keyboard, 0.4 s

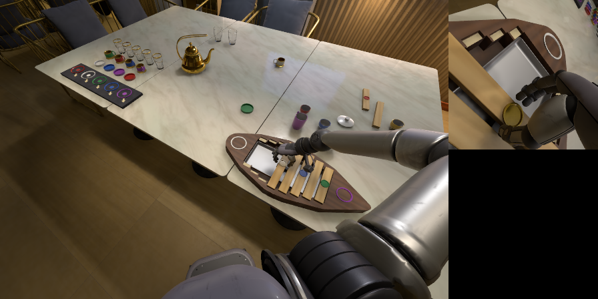R 238 618 369, 12 99 -6, -83 13 55, 40, tips 13 13 104, 18 64 106, 3 66 106, -8 34 55. Base. Head -15 55. Camera 675, 0 82 57, 100 0 0

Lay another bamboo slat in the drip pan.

> d19 r36 w38 i2 e14 j2 x1 thumb -2 4 1 index 0 1 0 middle 0 1 0
